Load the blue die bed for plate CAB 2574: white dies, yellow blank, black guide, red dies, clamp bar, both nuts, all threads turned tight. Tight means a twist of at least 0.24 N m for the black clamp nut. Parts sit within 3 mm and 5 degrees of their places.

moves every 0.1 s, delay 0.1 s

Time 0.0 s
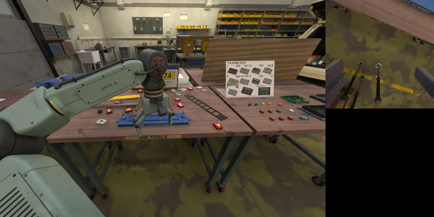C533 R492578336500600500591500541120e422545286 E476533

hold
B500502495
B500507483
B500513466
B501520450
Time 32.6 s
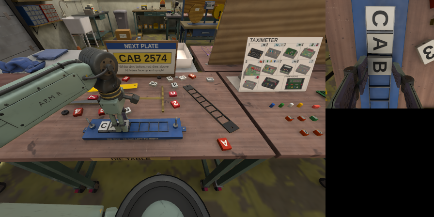C545 R458594323500600501498499600046e416546244 E500545

R500503500
hold
hold
hold
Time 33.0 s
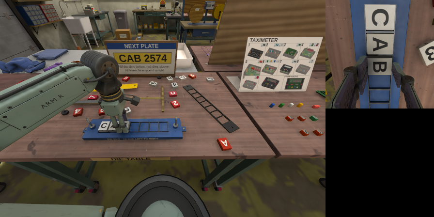C545 R459595323500600501498499600046e416547244 E500545

R500500500500500500510
hold
hold
hold
R500497500500500500508
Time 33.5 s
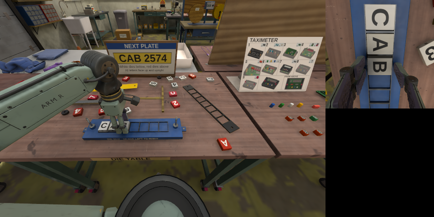C545 R459595323500600501498499600056e416547244 E500545

R500491500
R501488502
R504488504500501500500
R510492512500504500500
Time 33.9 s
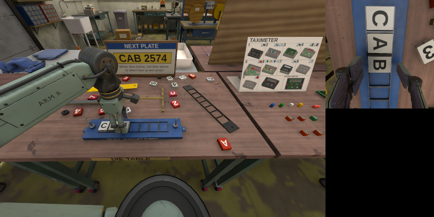C545 R459592324500600501498499600064e416546245 E500545

R518496524500509500500
R527500536500514500500
R535501547500519500500e511494562
R540500552500523500500e517495568
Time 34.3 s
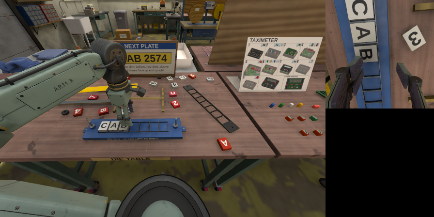C545 R465590332500600500510500600064e417544257 E500545

R543500554500527500500e522499569
R542500554501528500500e525504566
R542500554501528500500e530506564
R541500554501528500500e534507560
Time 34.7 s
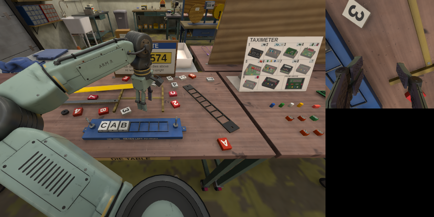C545 R482590354500600499544501590064e426543285 E500545

R543500555501529500500e539508557
R541500554501527500500e542510552
R540500553501524500500e546509547
R538500549501521500500e547507541
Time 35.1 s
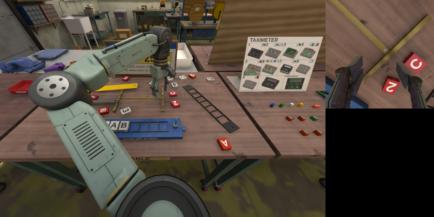C545 R499590376500600499575501566064e441546309 E500545

R531501541501516500500e541505530
R520502528502510500500
R511505517502506499500
R505506508
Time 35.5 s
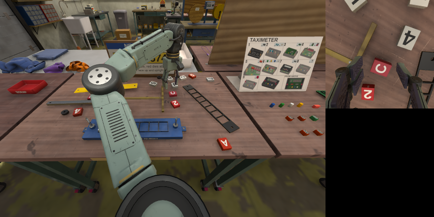C545 R512590392500600499588501547064e458548323 E500545

hold
hold
R499500500500500500500
hold
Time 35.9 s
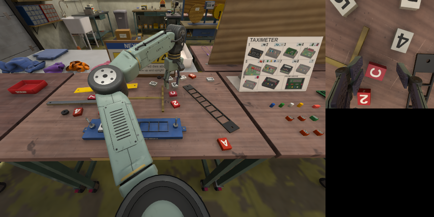C545 R513592394500600500589500545064e459550324 E500545

hold
B503497500
B509491500
B518481500
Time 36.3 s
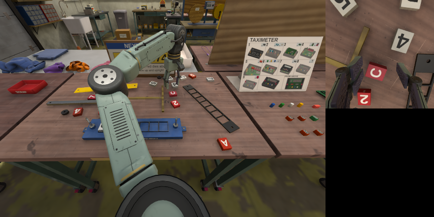C545 R513592394500600500589500545064e460550324 E500545

B527472500
B533466500
B535464500
R500500500 B533465500
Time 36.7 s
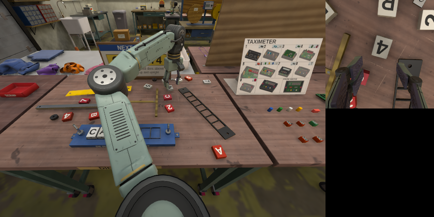C545 R513592394500600500589500545064e459550324 E500545

B528470500
B520478500
B510489500
hold
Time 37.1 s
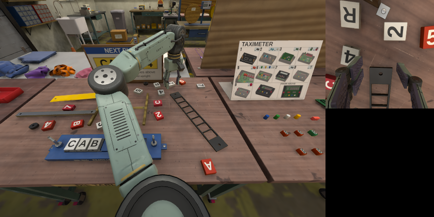C545 R513592394500600500589500545064e459550324 E500545

hold
hold
hold
hold
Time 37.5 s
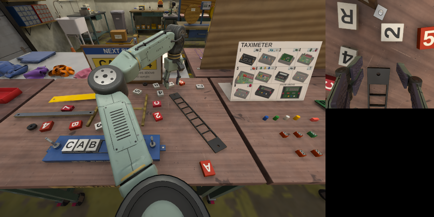C545 R513592394500600500589500545064e460550324 E500545

hold
R500493500
R500487501
R500486508
R499491517
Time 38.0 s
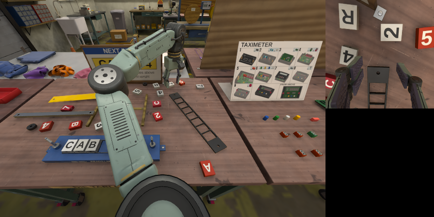C545 R513589394500600500589500545064e460549324 E500545

R499499529
R498506536
R499512531
R499514520501500501500
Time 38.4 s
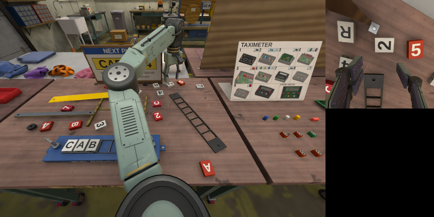C545 R512588405501600499589500545064e470550329 E500545

R499509509
R499503503
hold
hold
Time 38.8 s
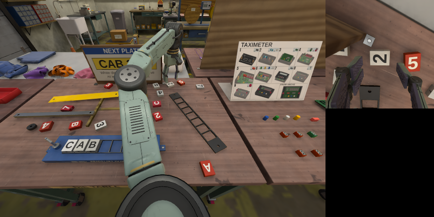C545 R512592410500600500589500545064e474553331 E500545

R500506500e497499499
R500512500
R500516500
R500515500
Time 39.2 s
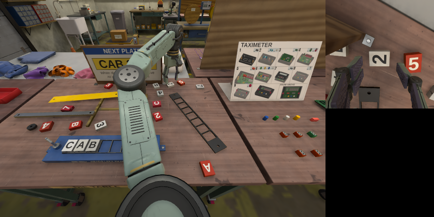C545 R512594410500600500589500545064e473553331 E500545

R500512500
R500509500500500500471
R500506500
R500503500
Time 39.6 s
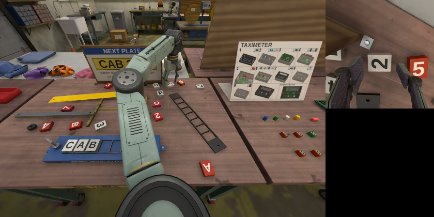C545 R512599410500600500589500545063e471555331 E500545

hold
hold
hold
hold
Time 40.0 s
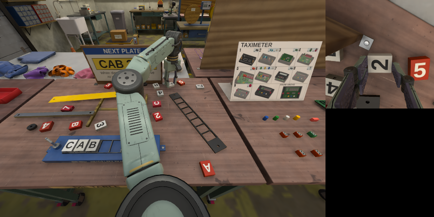C545 R512600410500600500589500545046e471556331 E500545

hold
R500495500
R500487499
R499475497500502500500
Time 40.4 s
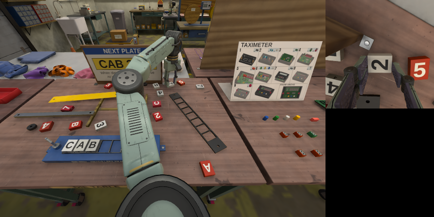C545 R512599410500600500589500545046e471556331 E500545

R496469493500504500500e500483494
R489475482500508500500
R481486471500513500500
R473495459500520500500
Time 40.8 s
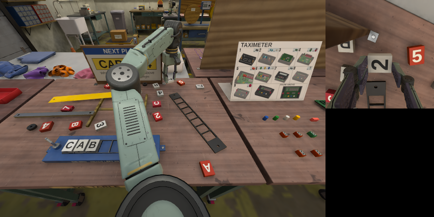C545 R509589405499600500593500538046e469550329 E500545

R467498450499526500500e442498466
R465499444499530500500e443500461
R463500441498532500500e445503457
R464500442498532500500e450508456
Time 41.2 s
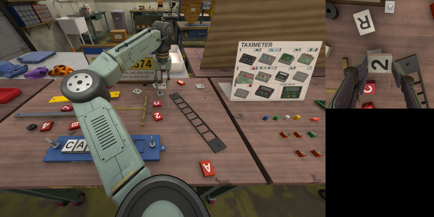C545 R496588384499600501600501501046e447549316 E500545

R465500443498531500500e456509456
R463500441499533500500e458503447
R463499442499532500500e463501444
R463499442499532500500e468495437
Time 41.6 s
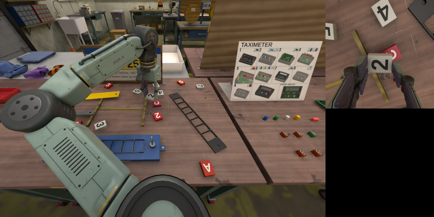C545 R482588361500600501591501458046e428552297 E500545

R464500441498533500500e472501437
R463500440498533500500e477499432
R464500442499532500500e483498428
R464499443499532500500e488500427
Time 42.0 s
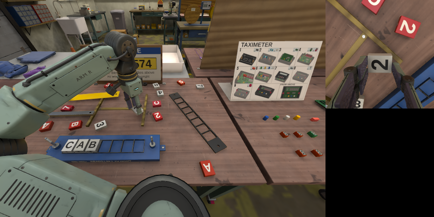C545 R467588338500600501563501423046e417551271 E500545

R464499442499532500500e494503425
R465500444499530500500e502500424
R465500445499529500500e511495422
R471499453499524500500e514497435
